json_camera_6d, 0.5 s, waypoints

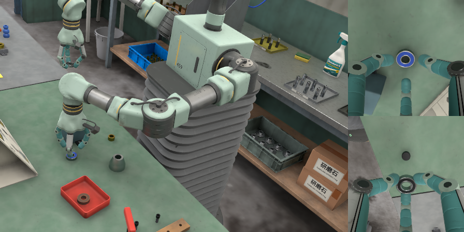R -404 -204 1460, -18 82 54, -98 -17 -7, 26, tips 0 -20 146, 18 11 146, -18 10 146. L -342 105 1255, -17 82 54, 7 56 -83, 46, tips 0 31 146, 27 -15 146, -27 -15 146. Base. Camera 874, 18 -82 -54
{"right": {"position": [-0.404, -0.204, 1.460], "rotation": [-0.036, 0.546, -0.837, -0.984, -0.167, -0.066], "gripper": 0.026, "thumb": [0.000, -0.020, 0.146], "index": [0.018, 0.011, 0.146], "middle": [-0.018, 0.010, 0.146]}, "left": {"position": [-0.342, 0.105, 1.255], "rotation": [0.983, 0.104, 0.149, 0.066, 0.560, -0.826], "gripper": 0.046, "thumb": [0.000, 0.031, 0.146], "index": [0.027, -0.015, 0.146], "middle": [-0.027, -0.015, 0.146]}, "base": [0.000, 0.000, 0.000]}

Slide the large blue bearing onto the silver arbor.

{"right": {"position": [-0.404, -0.204, 1.460], "rotation": [-0.036, 0.545, -0.837, -0.984, -0.166, -0.066], "gripper": 0.011, "thumb": [-0.001, 0.002, 0.135], "index": [-0.004, -0.004, 0.132], "middle": [0.007, -0.006, 0.130]}, "left": {"position": [-0.348, 0.128, 1.273], "rotation": [0.983, 0.103, 0.149, 0.067, 0.560, -0.826], "gripper": 0.046, "thumb": [0.000, 0.031, 0.146], "index": [0.027, -0.015, 0.146], "middle": [-0.027, -0.015, 0.146]}, "base": [0.000, 0.000, 0.000]}
